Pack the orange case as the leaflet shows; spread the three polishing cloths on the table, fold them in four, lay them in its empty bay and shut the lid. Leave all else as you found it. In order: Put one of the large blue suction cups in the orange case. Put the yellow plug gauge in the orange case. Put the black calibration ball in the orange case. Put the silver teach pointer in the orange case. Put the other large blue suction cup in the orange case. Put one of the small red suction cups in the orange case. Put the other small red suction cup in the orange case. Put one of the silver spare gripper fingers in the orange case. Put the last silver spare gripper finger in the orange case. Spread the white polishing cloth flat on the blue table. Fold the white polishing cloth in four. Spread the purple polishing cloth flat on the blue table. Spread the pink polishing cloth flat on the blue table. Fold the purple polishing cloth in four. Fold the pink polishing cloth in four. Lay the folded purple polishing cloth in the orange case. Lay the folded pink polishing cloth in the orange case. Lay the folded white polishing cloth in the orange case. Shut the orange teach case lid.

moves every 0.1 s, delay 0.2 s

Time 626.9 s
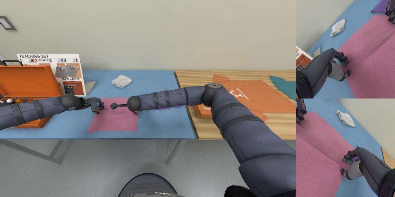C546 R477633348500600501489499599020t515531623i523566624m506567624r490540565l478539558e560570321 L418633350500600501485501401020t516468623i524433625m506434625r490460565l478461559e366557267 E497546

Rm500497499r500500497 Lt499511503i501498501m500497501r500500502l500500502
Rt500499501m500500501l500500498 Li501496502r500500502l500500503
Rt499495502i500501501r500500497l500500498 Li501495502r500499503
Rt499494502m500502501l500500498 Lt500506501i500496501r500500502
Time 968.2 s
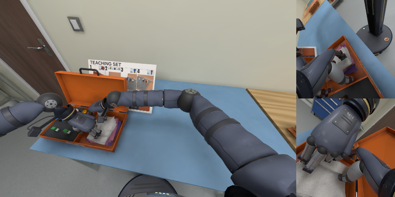C546 R426625331481598504404481519059t515510625i524584626m506584625r490540565l478539559e538576318 L422625306482598503403481516064t515493625i524413626m506413625r490460566l479461560e361565250 E497546

R494495501t500502500i500499500m500498500 L496495500t500499500r500500499
R495494500t500507499i500497500m500496499r500501498l501500498 L496494500t500494500i500504500m500504500r500500498l500500498
R496493500t500499500i500499500m500499500r500501500l501500500 L496493501t500500499i500500499m500501500r501500500l501500500
R496492500t500503500i500497500m500497500 L496492501t500496500i500502500m500503500r500500499l500500499
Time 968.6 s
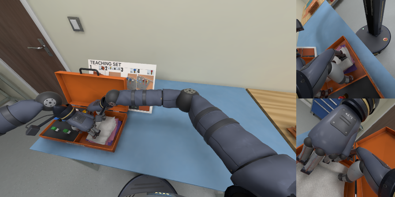C546 R425624331481598503404481520057t515511625i524583626m506583626r490540566l478539559e537575318 L421624306481598503403481517060t515490625i524415626m506416625r490460566l479461560e361564250 E497546

R496492501500500499500i500497500r500500501l500500501 L496492500500500499500t500500499i500502500r500500501l500500501
R496492501499500498500t500505500i500498500 L496492500500500498500t500496500i500503500
R496493500499500497500t500502500i500497500m500498500 L496493501500500498500t500499500i500503500m500502500
R496494500t500503500m500498500 L496494501500500498500t500496500m500503500
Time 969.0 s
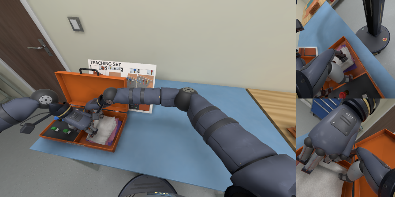C546 R423621331482598503404481520051t515514625i524580626m506580625r490541566l479539559e535573318 L420621307481598503403481517054t515487624i524418625m506419625r490460565l479461559e361563249 E497546

R495495501500500498500t500507499i500495499m500495499r500500498l500500498 L496495501499500498500t500498500i500503500m500503500
R496496501500500498500t500501500i500499500m500499500r500499500l501500500 L496496500499500498500t500496500i500502500
R497497500t500506499i500496500m500497500r500500499l500500499 L497498500500500498500t500491499i500505500m500504499r500499498l500500498
Rt500498500i500499500m500500501r500500501l500500501 L499499500t500498500i500501500m500501500r500499500l501500500
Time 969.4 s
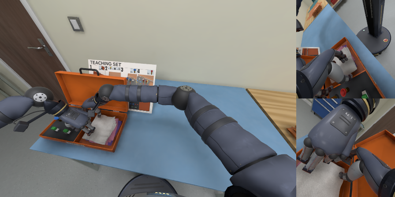C546 R421618332485599502403485520044t515518625i524577625m506577625r490541566l479539559e531571318 L418618307485599502403484517048t515484624i524421625m506422625r490460566l479461559e361563248 E497546

Rt500499500i500499500m500499500 Lt500503500r500500501
Ll500500501
Lm500499500
Lt500501500
